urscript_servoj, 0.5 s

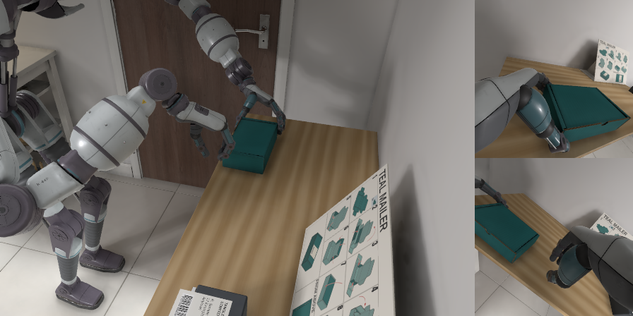R joints 53 32 -44 122 19 -88 44, 652 -66 932, 9 0 -100, 98 16 9, 24, tips 22 36 153, 30 81 154, 6 81 154. L joints 89 62 -104 93 19 9 111, 723 241 841, 4 -77 -64, -100 3 -9, 119, tips 21 17 149, 31 -139 147, 6 -133 153. Torso joints 497. Base. Camera 938 -922 1593, -19 77 -60, 97 25 2
servoj([0.9260, 0.5597, -0.7609, 2.1359, 0.3308, -1.5368, 0.7648]) # right
rq_move(203) # right
set_thumb([0.022, 0.036, 0.153]) # right
set_index([0.030, 0.081, 0.154]) # right
set_middle([0.006, 0.081, 0.154]) # right
servoj([1.5455, 1.0846, -1.8156, 1.6258, 0.3400, 0.1601, 1.9377]) # left
rq_move(0) # left
set_thumb([0.021, 0.017, 0.149]) # left
set_index([0.031, -0.139, 0.147]) # left
set_middle([0.006, -0.133, 0.153]) # left
set_torso([0.497])
set_base([0.000, 0.000, 0.0000])

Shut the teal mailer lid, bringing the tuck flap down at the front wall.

servoj([0.7753, 0.8259, -0.5955, 2.2176, 0.3753, -1.3068, 0.7714]) # right
rq_move(199) # right
set_thumb([0.022, 0.034, 0.153]) # right
servoj([1.5614, 1.0954, -1.8258, 1.6316, 0.3383, 0.1617, 1.9462]) # left
set_thumb([0.021, 0.021, 0.147]) # left
set_index([0.031, -0.142, 0.145]) # left
set_middle([0.006, -0.137, 0.152]) # left
